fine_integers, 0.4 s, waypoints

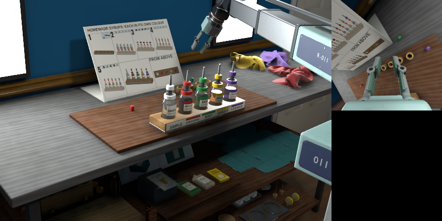R -288 -898 178, 17 -43 -89, -79 48 -38, 30. Base. Camera 900 277 588, -60 -69 -39, -77 64 5
-28823,-89812,17771,14050,-26561,7300,3025,0,0,0

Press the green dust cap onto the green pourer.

-32351,-95703,8317,8201,-30401,1787,3026,-31,-1,0
